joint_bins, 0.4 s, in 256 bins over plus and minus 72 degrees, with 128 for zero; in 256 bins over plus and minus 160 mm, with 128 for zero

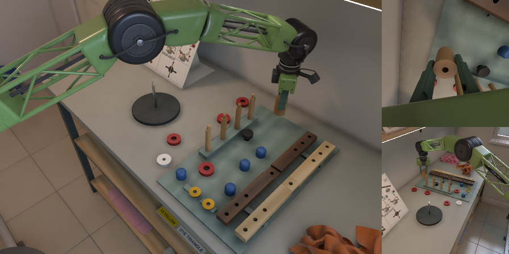R joints 1 65 45 0 70 31, 1154 -12 89, 0 0 -100, -53 -85 0, 39. Torso joints 666. Base. Camera 596 -678 773, 24 68 -69, 93 -35 -2

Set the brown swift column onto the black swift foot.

120 118 148 128 118 123 76 128 128 128 128
